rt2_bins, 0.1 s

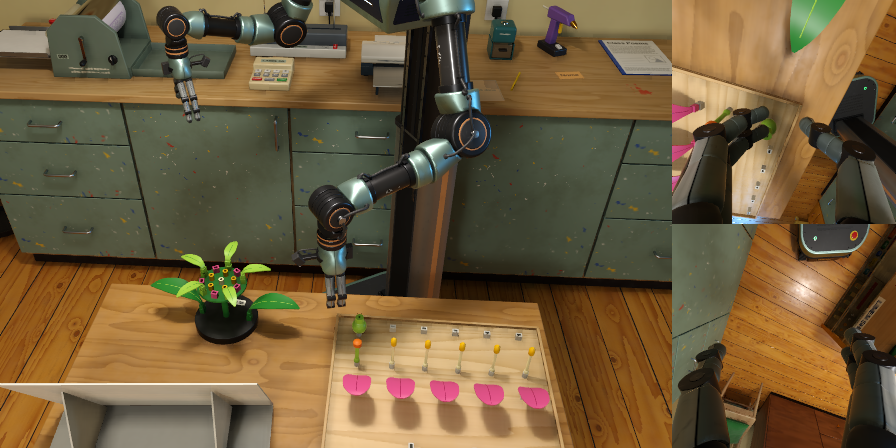R 480 -330 244, 0 0 -100, 0 100 0, 126, tips 0 -75 146, 12 74 147, -12 74 147. L 383 410 123, -2 -1 -100, -29 -96 2, 33, tips 0 26 146, 12 -24 147, -12 -24 147. Base. Camera 822 1311 1111, -35 -70 -62, -90 44 0

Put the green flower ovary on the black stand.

0 128 128 128 128 128 128 0 128 128 128 128 128 128 128 128 128 118 136 122 129 127 129 188 128 128 128 128 128 128 128 128 128 128 128 128
